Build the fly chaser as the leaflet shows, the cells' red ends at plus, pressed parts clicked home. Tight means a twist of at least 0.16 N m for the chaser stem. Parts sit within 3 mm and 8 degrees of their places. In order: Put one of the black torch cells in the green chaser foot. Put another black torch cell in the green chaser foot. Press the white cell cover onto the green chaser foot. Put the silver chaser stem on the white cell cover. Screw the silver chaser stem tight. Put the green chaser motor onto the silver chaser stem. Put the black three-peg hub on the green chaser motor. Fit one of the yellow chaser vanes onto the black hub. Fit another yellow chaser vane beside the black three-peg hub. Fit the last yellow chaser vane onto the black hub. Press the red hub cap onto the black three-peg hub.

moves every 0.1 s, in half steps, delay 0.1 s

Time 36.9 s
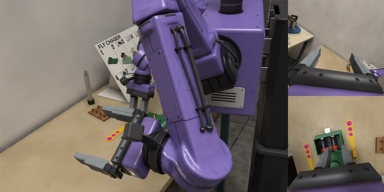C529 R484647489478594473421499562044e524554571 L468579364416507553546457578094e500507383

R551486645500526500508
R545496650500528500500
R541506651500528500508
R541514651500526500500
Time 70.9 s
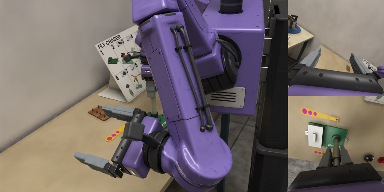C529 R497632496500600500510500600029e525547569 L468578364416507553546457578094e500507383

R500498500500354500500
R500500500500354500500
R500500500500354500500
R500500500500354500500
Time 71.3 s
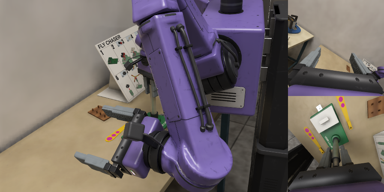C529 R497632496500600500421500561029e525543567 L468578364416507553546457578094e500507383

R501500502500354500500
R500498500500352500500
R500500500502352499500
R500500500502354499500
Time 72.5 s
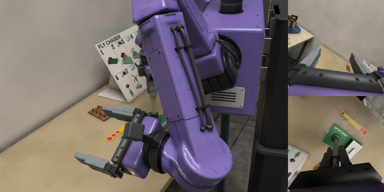C529 R497632496500600500529500404022e526537564 L468579364416507553546457578094e500507383

R500500500500616500500
R500500500500642500493
R500500500500646500500
R500500500500646500504
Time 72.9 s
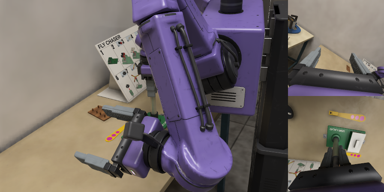C529 R498632496500600500454500411021e526538565 L468578364416507553546457578094e500507383

R499500498500646500500
R500500497500646500500
R500500497500646500500
R497500497500646500500
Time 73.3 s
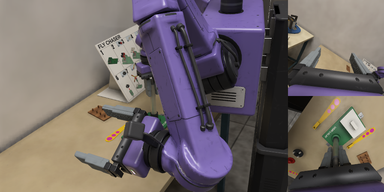C529 R498632496500600500402500480021e526541567 L468578364416507553546457578094e500507383

R497500497500646500500
R497500497500648500500
R497500497500648500500
R495500497500646500500
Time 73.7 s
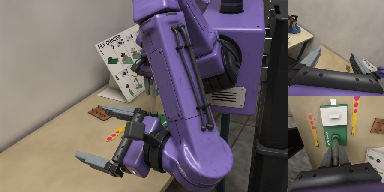C529 R498632496500600500416500555021e525543568 L468578364416507553546457578094e500507383

R495500497500646500500
R495500497500646500500
R493500498500648500500
R494500500500646500500
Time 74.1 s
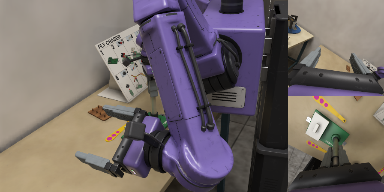C529 R498632496500600500502500600021e525547569 L468578364416507553546457578094e500507383

R494500500500646500500
R494500500500646500500
R494500500500648500500
R496500501500648500500e500518506
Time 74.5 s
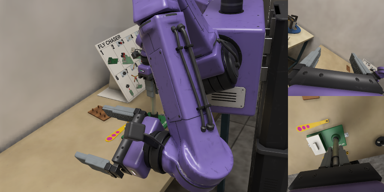C529 R498632496500600500579500561021e525551571 L468578364416507553546457578094e500507383

R496500501500648500500
R496500501500638500500
R497500503500596500500
R497500503500550500500
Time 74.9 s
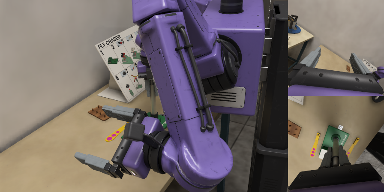C529 R498632496500600500599500485021e525554572 L468578364416507553546457578094e500507383

hold
hold
hold
R498500501
hold
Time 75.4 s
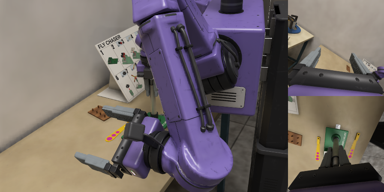C529 R498632496500600500597500477021e525555572 L468578364416507553546457578094e500507383

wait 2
R498500501500500500510
R498500501500500500508
R500500500500496500500
R501500502500458500500
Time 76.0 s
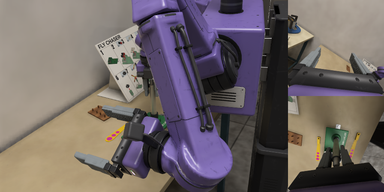C529 R497632496500600500597500477029e525555572 L468578364416507553546457578094e500507383

R501500502500410500500
R500500500500372500500
R500498500500358500500
R500500500500354500500
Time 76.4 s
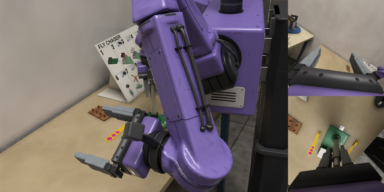C529 R498632496500600500595500531029e525551571 L468578364416507553546457578094e500507383

R500498500500354500500
R500500500500354500500
R500500500500354500500
R498500501500354500500
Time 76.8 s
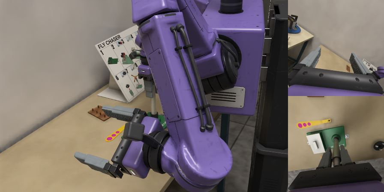C529 R498632496500600500536500593029e525547569 L468578364416507553546457578094e500507383

R500500500500354500500
R500498500500354500500
R500500500500354500500
R500498500500354500500
